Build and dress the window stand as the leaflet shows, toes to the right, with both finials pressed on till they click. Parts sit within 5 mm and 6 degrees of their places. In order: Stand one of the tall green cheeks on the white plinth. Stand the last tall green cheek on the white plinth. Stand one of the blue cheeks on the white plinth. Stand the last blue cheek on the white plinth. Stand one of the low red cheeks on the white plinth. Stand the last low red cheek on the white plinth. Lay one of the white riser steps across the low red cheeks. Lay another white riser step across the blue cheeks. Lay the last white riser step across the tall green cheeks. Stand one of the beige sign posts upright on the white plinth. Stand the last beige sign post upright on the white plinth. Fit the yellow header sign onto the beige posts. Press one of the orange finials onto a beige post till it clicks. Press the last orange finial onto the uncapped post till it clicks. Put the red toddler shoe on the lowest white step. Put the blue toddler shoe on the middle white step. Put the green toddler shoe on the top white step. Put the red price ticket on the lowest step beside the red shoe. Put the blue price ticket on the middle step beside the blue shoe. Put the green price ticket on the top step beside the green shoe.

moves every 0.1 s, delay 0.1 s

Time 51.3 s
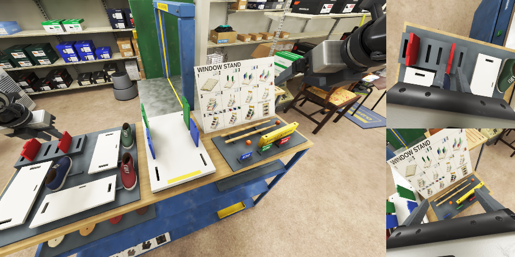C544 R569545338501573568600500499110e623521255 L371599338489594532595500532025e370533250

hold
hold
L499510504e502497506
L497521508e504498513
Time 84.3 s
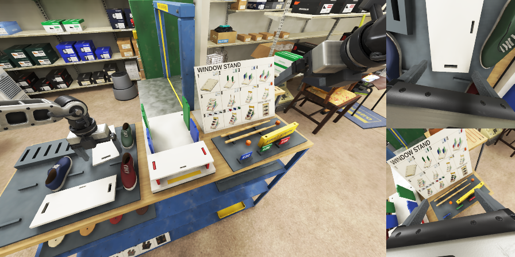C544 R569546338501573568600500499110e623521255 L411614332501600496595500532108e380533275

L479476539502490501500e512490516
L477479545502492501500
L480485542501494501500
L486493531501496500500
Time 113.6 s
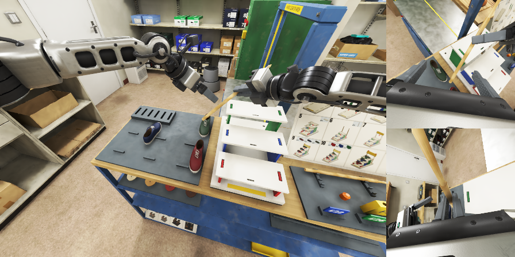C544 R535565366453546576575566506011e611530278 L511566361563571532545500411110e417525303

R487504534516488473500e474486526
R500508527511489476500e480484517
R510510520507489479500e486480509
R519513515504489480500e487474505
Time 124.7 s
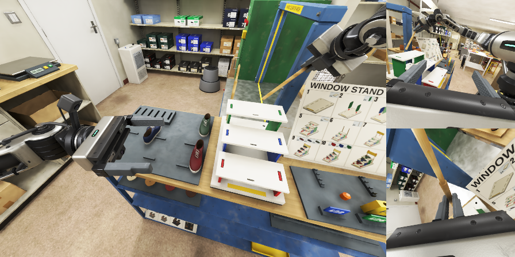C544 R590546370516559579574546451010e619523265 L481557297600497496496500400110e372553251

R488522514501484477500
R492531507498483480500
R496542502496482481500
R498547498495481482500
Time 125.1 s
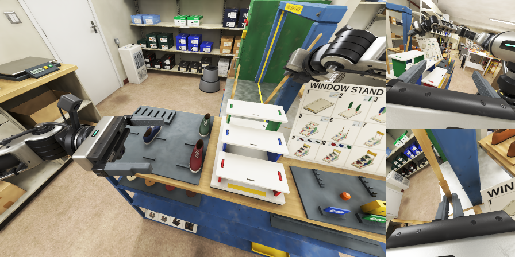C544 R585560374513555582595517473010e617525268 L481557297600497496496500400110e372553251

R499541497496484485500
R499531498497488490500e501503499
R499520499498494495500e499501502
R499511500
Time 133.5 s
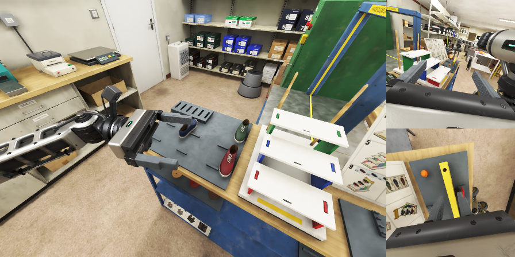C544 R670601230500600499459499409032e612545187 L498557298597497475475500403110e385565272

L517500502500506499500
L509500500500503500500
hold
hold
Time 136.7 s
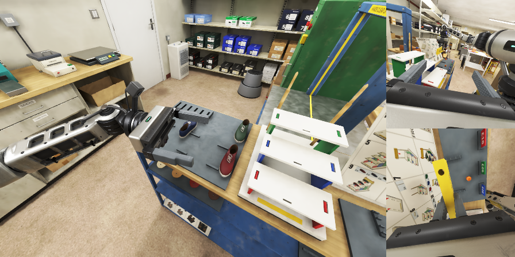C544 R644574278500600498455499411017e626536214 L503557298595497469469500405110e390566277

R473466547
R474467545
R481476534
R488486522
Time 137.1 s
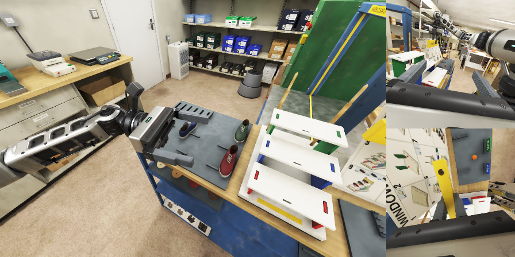C544 R633560298500600498455498411017e628533234 L503557298595497469469500405110e390566277

R492490516 L500500500
R492490515e498491515 Le500500501
R491490516e497488514
R491487519e496485517
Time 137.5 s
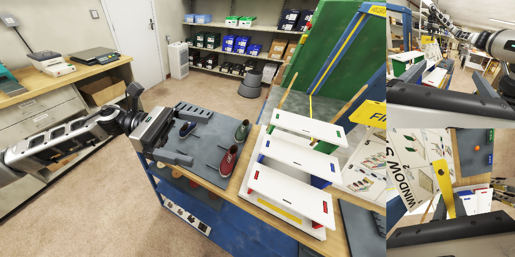C544 R629556305500600498455498411017e627529242 L503557298595497469469500405110e390566277

R486483530501501500500
R479479544501502500500
R475478554500502500500
R475480557501503500500
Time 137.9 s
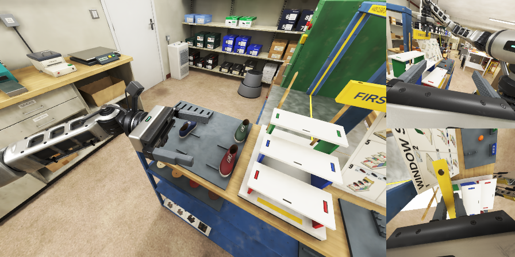C544 R622547321500600499453499412017e621520259 L503556298595497469469500405110e390566277

R477484556501503499500
R480487553502503499500
R484493542502503500500
R489498528
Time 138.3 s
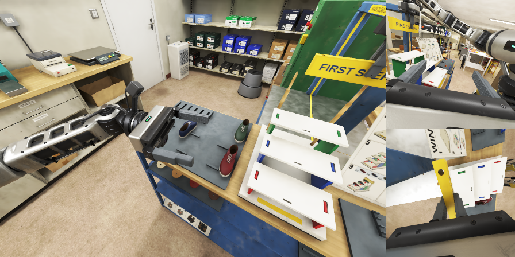C544 R612541345500600499449499414017e605512280 L503556298595497469469500405110e390566277

R495502515
R499505505
R501505501
hold
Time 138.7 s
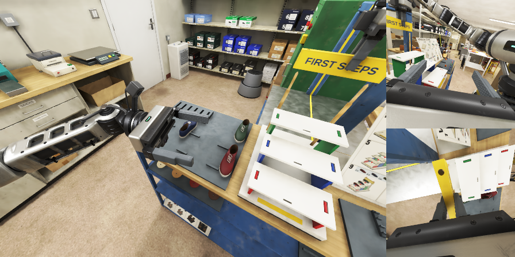C544 R610542351500600500448500414017e602512283 L503556298595497469469500405110e390566277

hold
hold
R500501499
R501503499
R501504499
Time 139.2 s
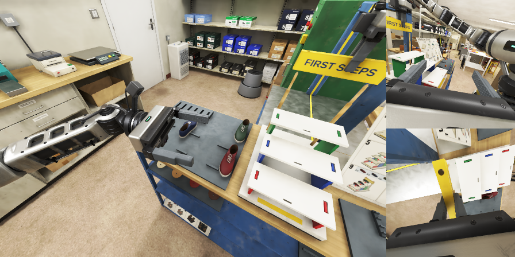C544 R610543350500600500448500414017e603513283 L503556298595497469469500405110e390566277

R500505499
R499505500
R500505500
R500505500
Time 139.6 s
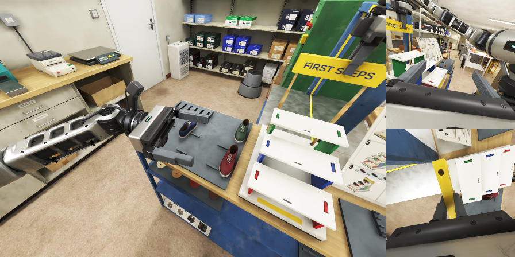C544 R610545350500600500448500414017e604514282 L503556298595497469469500405110e390566277

R500505500
R500504500
hold
hold
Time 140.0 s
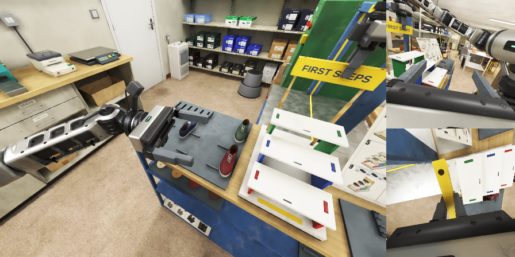C544 R611547350500600500448500414017e605515282 L503556298595497469469500405110e390566277

R500501500
R500508500
R500516500
R500520500
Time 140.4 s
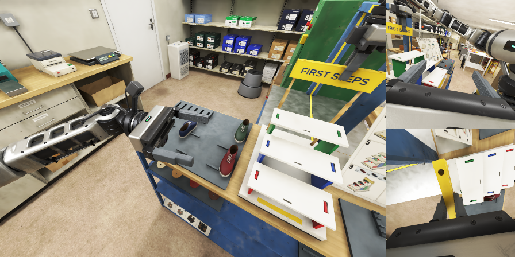C544 R611551350500600500448500414017e606517281 L503556298595497469469500405110e390566277

R500522500
R500521500
R500518500
R500510500
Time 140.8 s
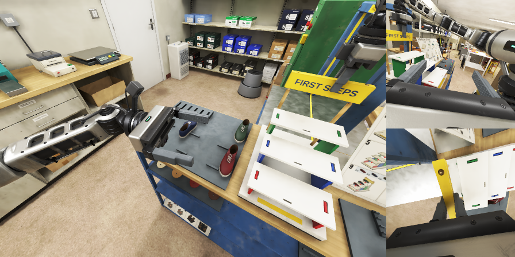C544 R611560350500600500448500414017e608521280 L503556298595497469469500405110e390566277

hold
R500502500
R500502500
R500500500500500500500
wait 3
R500500500500500500513
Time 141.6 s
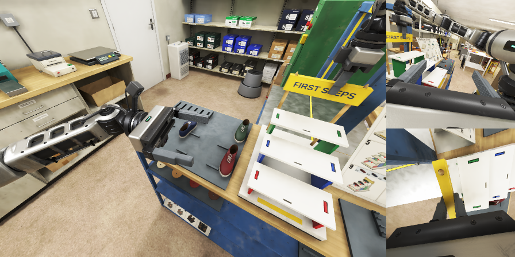C544 R611560350501600500448500414017e609521280 L503556298595497469469500405110e390566277

hold
hold
hold
hold
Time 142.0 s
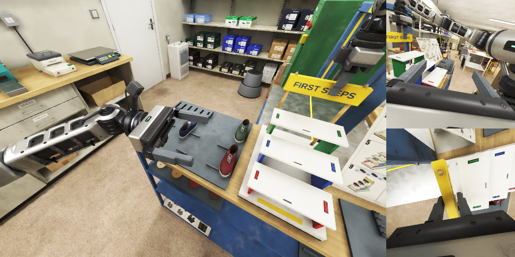C544 R611560350501600500448500414030e609521280 L503556298595497469469500405110e390566277

R500495500
R500487500
R500481500
R500479498500501500504
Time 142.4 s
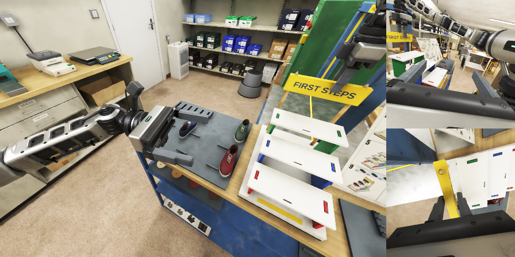C544 R611555350501600500448500414030e607519281 L503556298595497469469500405110e390566277

R503484490
R506491480
R510497465500501500500
R513499452
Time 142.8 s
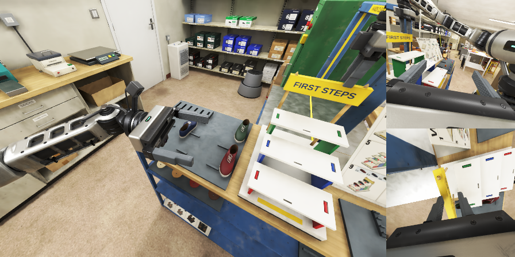C544 R613550341501600500447501415034e613519273 L503556298595497469469500405110e390566277

R517502445499502501500
R521507444499504501500
R526513447498506500500
R530518450497508499500
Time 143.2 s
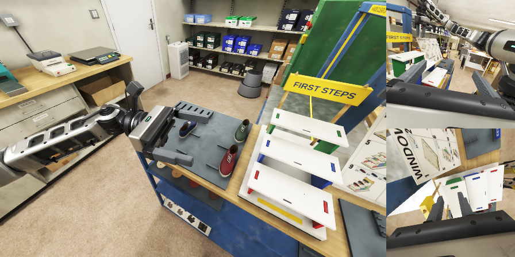C544 R622553317501600499442500418034e625526251 L503556298595497468468500405110e390566277

R534523454497509498500
R536526457497510498500
R538528460496511498500
R539530462496512498500
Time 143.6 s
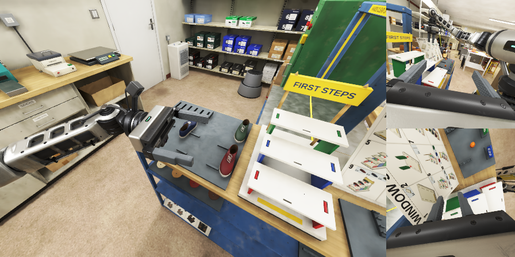C544 R637564298503600495431498428034e628534234 L503556298595497469469500405110e390566277

R539531464497512497500
R539532465497511496500e497513474
R540531464496511496500
R539530464496510497500 L500500500
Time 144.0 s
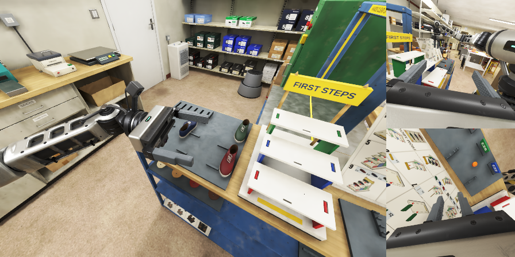C544 R654578282506599489419499442034e627539222 L503556298595497469469500405110e390566277

R539531462496508496500
R538530461496507495500
R537529460495505496500
R537528460494503496500e497504491
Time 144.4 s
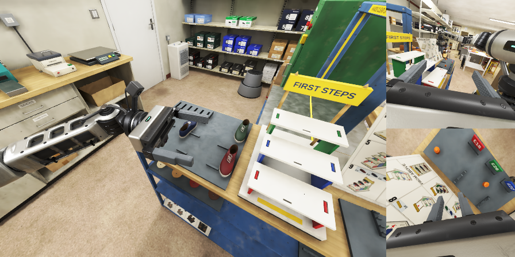C544 R671592264510598481413499451034e626540215 L503556298595497469469500405110e390566277

R536528459493502495500
R534527460494501496500
R529523465495500497500
R522519474496499497500
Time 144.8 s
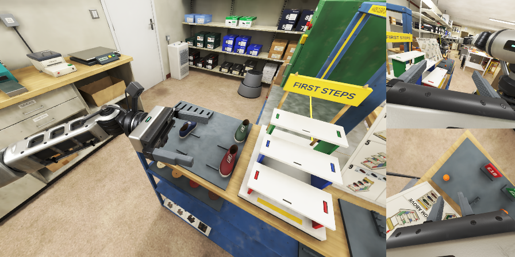C544 R686604247514595472412499453034e625541214 L503557298595497469469500405110e390566277

R513514485
R505509494499500499500
R501504499
hold
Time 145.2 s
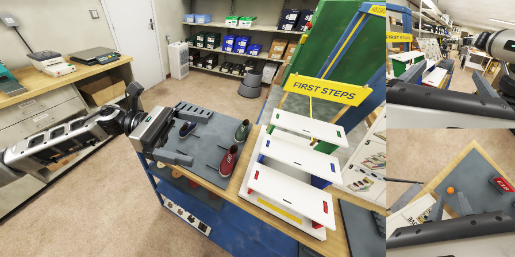C544 R689608242516594470412500452034e626541215 L503557298595497469469500405110e390566277

R500500500
hold
R500501500
R501508498
R502517495e500505502
R503523494
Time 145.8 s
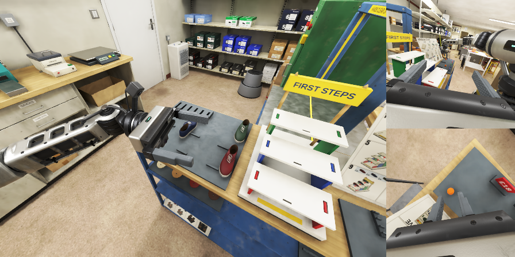C544 R690612241516594470412500452034e626542215 L503557298595497469469500405110e390566277

R504525493
R504519494
R503511496500500500466
R501505499
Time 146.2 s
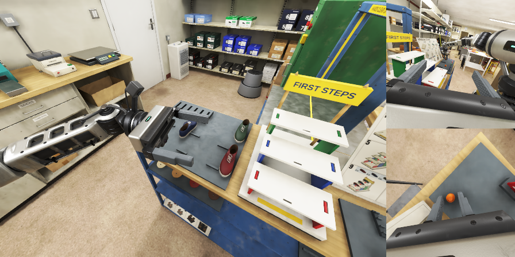C544 R691620239516594469412500452029e626542218 L503556298595497469469500405110e390566277

R500503500
hold
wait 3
R499498501
R496493503501498500500
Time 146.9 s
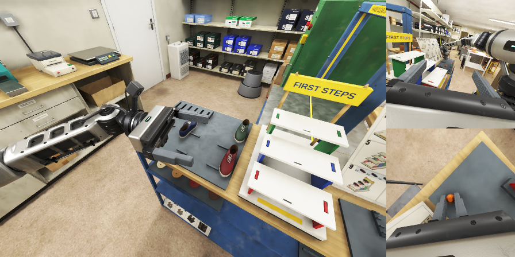C544 R691620239516594469412500452019e626542218 L503556298595497469469500405110e390566277

R489486511501494501500
R480481521500491502500
R471477532500487503500e497501488
R465474539500484504500
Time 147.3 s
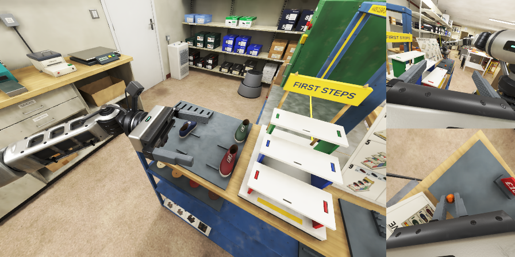C544 R685614246518594472418499443019e625542212 L503556298595497468468500405110e390566277

R463472542500482504500
R462473542500481504500
R462473543501481504500
R462473543500481504500
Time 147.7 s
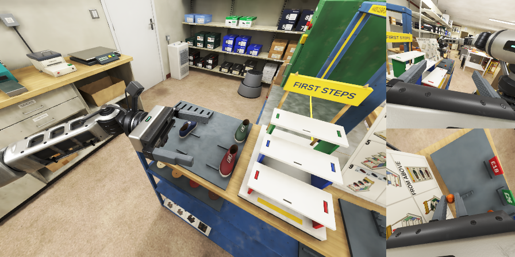C544 R669601264520596478437495422019e625540213 L503556298595497468468500405110e390566277

R462473543500481503500e504498519
R462473543500481503500e504498522
R463473542500481503500
R463472542500480502500
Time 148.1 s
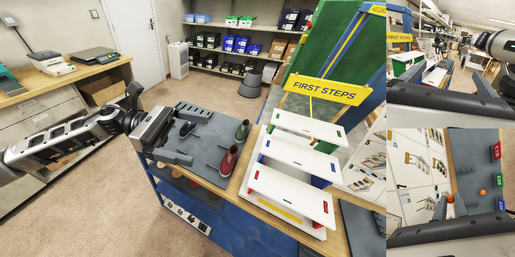C544 R652589284521596485463493407019e627538223 L503557298595497469469500405110e390566277

R462472542501479501500
R463471541501480501500
R463471541500480501500
R463471542500479500500
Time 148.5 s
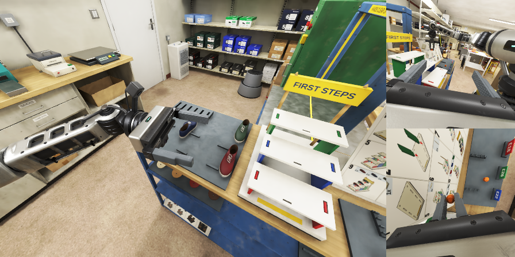C544 R636577302524597492493494400019e628533238 L503557298595497469469500405110e390566277

R464471542500479500500
R464471541500480500500
R463472542500481499500
R463473544501482498500e482479541
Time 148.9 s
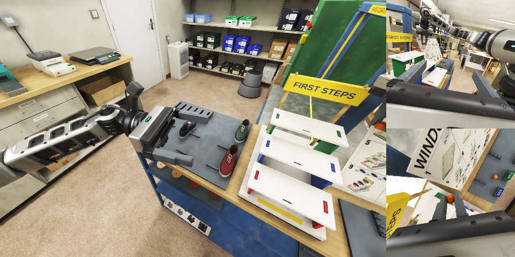C544 R620564321525597499524493403019e623526256 L503557298595497469469500405110e390566277

R463474546502485498500
R463475546503488498500
R464478548503491498500
R465481549504494498500
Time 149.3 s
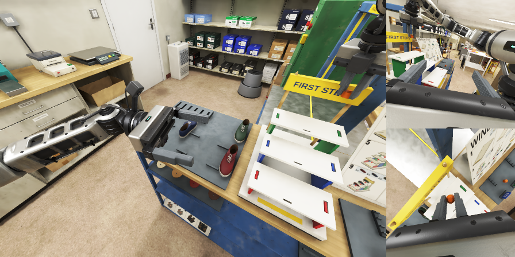C544 R603552341527596507544494411019e612517275 L503556298595497469469500405110e390566277

R466484548505497498500
R469487544505499498500
R477493533504499499500
R486498522503500499500
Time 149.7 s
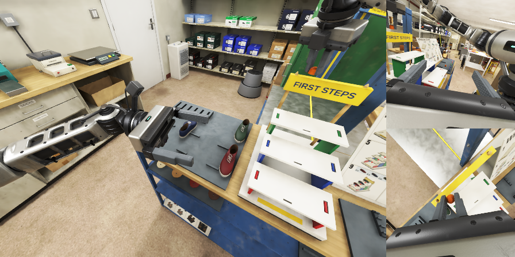C544 R589545361530595514548498412019e595513289 L503556298595497469469500405110e390566277

R494503511
R499506503501500500500
R501505500
hold
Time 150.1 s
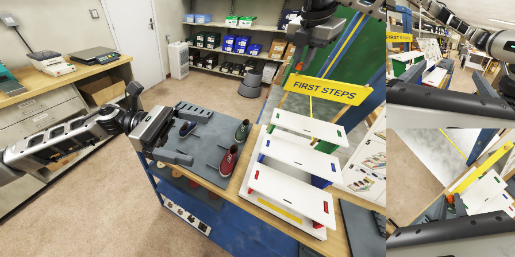C544 R587547365530594516548499412019e593514291 L503556298595497469469500405110e390566277

hold
hold
hold
R501502500
R500504501
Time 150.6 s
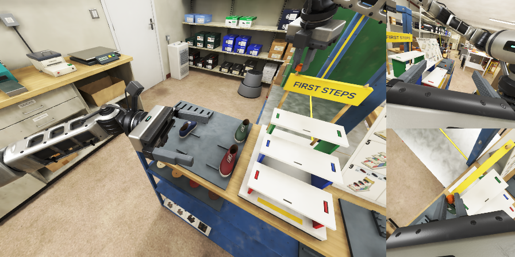C544 R587547365530594516548500412019e594514291 L503556298595497469469500405110e390566277

R500505501
R500505500
R500505499
R500506500
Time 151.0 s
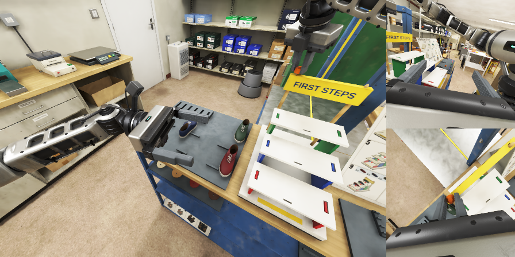C544 R587549366530594516548500412019e594515291 L503556298595497469469500405110e390566277

R500506500
R500506500
R500508500
R501510500
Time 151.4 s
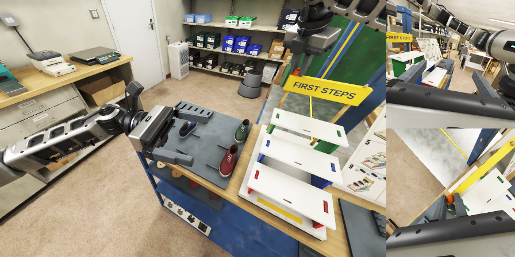C544 R587550366530594517548500412019e595515291 L503556298595497469469500405110e390566277

R501513500
R501515501
R502517501
R502519501
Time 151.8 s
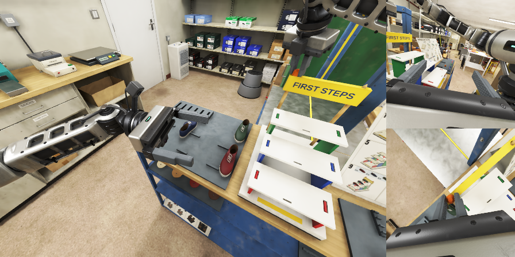C544 R587551366531593518548501412019e595516291 L503556298595497469469501405110e391566278

R502502502499500500500
hold
hold
hold
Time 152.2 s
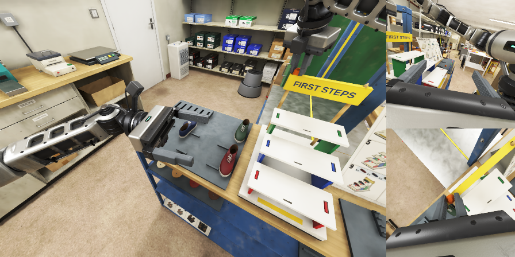C544 R587550366531594517548500412019e595515291 L503556298595497469469500405110e390566277

hold
hold
R500500500
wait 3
R500501501500500500513
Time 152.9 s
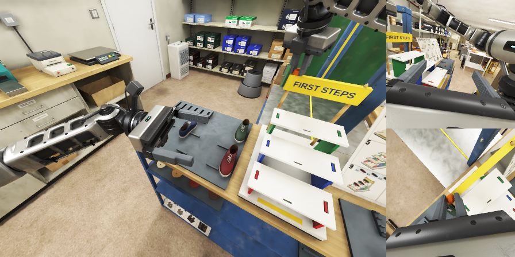C544 R587550366531594517548500412019e595515291 L503556298595497469469500405110e390566277

hold
R500500500
hold
hold
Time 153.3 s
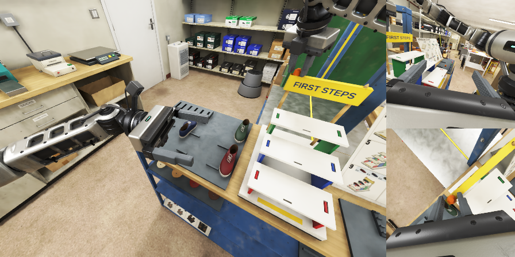C544 R587551366531594517548500412032e594515291 L503556298595497469469500405110e390566277

R498494498
R496488497499500501500
R496486493500501501500
R498488489501502500500
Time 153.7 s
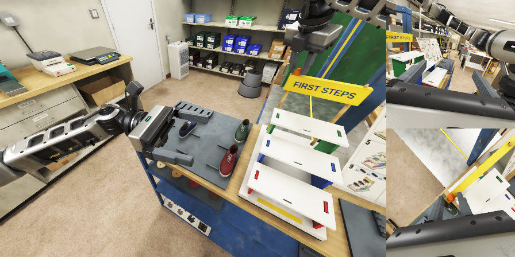C544 R586547365530594516548500412032e594514290 L503556298595497469469500405110e390566277

R503493477501506501500
R507499463502509502500
R511505451503512502500e537500466
R514510443503515502500e538503460
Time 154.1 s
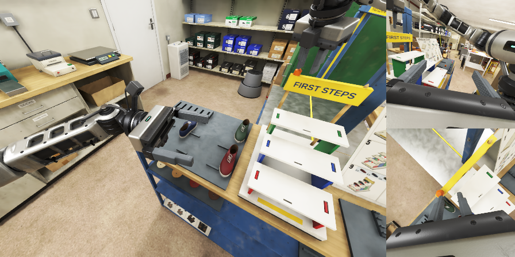C544 R587545352530594516539504408032e606513280 L503556298595497469468500405110e390566277

R517516440502517502500e536511458
R519522442501517502500
R521528446501517502500
R522532448500516501500
